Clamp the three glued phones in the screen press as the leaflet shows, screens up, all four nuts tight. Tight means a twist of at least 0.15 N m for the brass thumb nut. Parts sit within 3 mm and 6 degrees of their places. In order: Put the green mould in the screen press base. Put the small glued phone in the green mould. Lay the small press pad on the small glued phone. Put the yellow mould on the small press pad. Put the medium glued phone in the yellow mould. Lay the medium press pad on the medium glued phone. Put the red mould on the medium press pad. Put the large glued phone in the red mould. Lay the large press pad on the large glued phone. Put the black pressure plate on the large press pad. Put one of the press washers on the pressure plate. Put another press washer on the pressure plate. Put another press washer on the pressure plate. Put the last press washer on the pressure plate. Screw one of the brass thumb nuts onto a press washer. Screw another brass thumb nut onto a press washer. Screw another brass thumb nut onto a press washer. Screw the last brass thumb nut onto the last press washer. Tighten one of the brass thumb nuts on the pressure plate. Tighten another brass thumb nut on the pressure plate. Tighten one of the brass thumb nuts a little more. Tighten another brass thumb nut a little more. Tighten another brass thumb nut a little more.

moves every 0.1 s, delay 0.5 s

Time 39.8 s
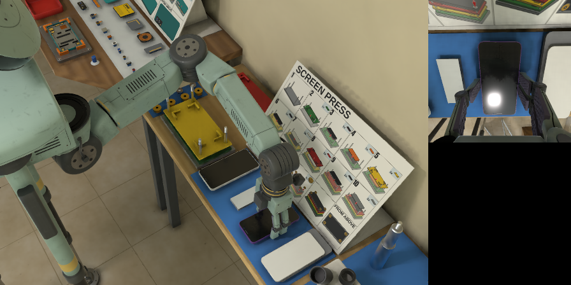C549 R533764412500600500547500412071e485693487

R474469543501524501500
R474470543501525501500e460500528
R473472543501525501500e460504526
R472473544500525501500
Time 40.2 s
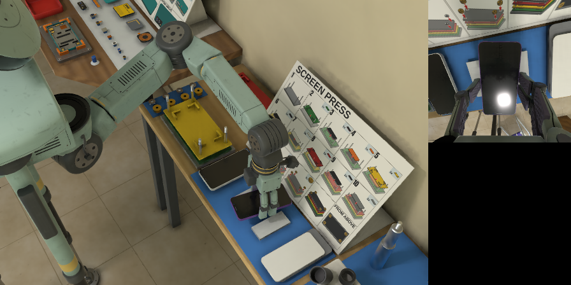C549 R527753423501600499527499404071e477689496

R472475544500525501500
R472478544501526501500e454499517
R471481547501527500500e448497515
R470485548500527500500e447497511
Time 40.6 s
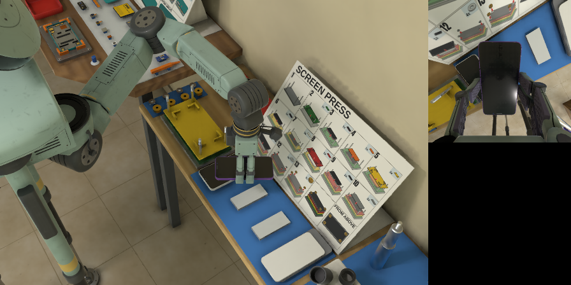C549 R515739443501600500488500401071e456687511

R470493549500527501500e445499509
R470502549501527501500e444499505
R471515546501526501500e445501502
R475528538500522501500e454508501
